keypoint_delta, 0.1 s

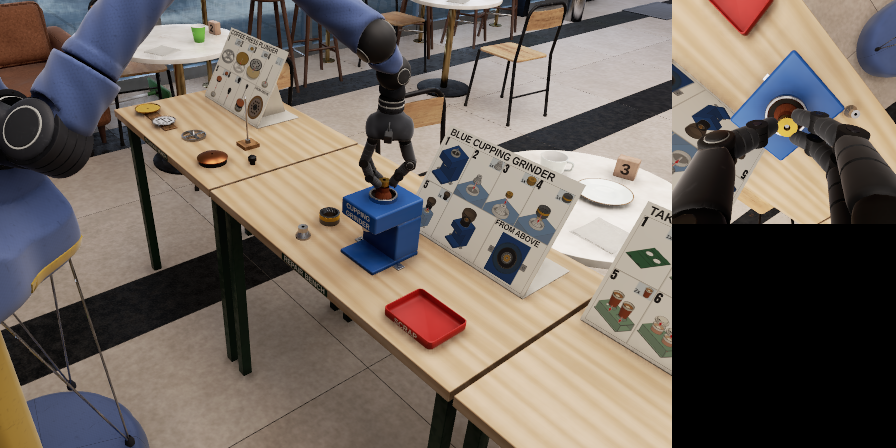R 137 679 1284, 1 100 0, -98 1 19, 14, tips 0 -18 176, 15 19 178, -15 18 177. Base. Camera 1683, 1 53 84, 100 -2 0

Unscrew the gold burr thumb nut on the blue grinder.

R499500501485500513513500489t500518492i500486494m500488495 B500500500
